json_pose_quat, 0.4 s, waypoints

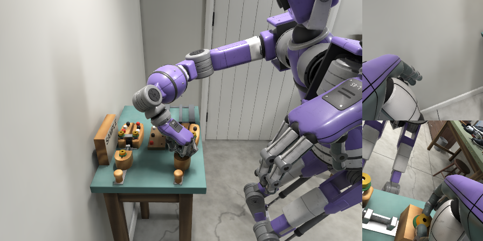R 442 69 47, -1 0 -100, -92 38 1, 6, tips 18 32 107, 18 61 108, 6 45 63, -10 43 56. L 269 441 332, 0 0 -100, -98 -18 0, 96, tips 15 12 123, 21 -106 124, 4 -106 125, -13 -107 122. Base. Camera 438 709 573, 1 -85 -52, -100 -1 0
{"right": {"position": [0.442, 0.069, 0.047], "rotation": [0.003, 0.555, -0.832, -0.001], "gripper": 0.006, "thumb": [0.018, 0.032, 0.107], "index": [0.018, 0.061, 0.108], "middle": [0.006, 0.045, 0.063], "ring": [-0.010, 0.043, 0.056]}, "left": {"position": [0.269, 0.441, 0.332], "rotation": [0.001, 0.767, -0.642, -0.002], "gripper": 0.096, "thumb": [0.015, 0.012, 0.123], "index": [0.021, -0.106, 0.124], "middle": [0.004, -0.106, 0.125], "ring": [-0.013, -0.107, 0.122]}, "base": [0.000, 0.000, 0.000]}

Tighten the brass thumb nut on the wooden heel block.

{"right": {"position": [0.440, 0.070, 0.046], "rotation": [-0.002, 0.681, -0.732, 0.000], "gripper": 0.012, "thumb": [0.018, 0.027, 0.107], "index": [0.018, 0.065, 0.108], "middle": [0.006, 0.044, 0.063], "ring": [-0.010, 0.042, 0.056]}}
